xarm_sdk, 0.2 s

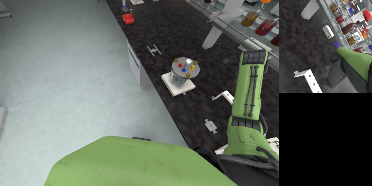R 546 -506 1100, -21 -26 -94, 77 -64 0, 17, tips 15 24 124, 15 70 126, 6 44 74, -10 40 66. Base. Camera 115 8 1589, 48 6 -87, 13 -99 0
arm.set_servo_cartesian([545.7, -506.4, 1100.3, 179.9, 19.3, 50.2])
arm.set_gripper_position(154)
arm.move_thumb(14.7, 24.3, 124.1)
arm.move_index(14.9, 69.8, 125.5)
arm.move_middle(6.2, 43.6, 73.9)
arm.move_ring(-9.9, 40.5, 66.2)
base.move(0.0, 0.0, 0.0)

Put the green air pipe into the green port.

arm.set_servo_cartesian([530.8, -526.0, 1090.1, 180.3, 20.1, 46.3])
arm.set_gripper_position(186)
arm.move_thumb(14.7, 21.3, 124.2)
arm.move_index(14.9, 71.8, 125.5)
arm.move_middle(6.3, 43.3, 73.3)
arm.move_ring(-9.9, 40.4, 65.9)
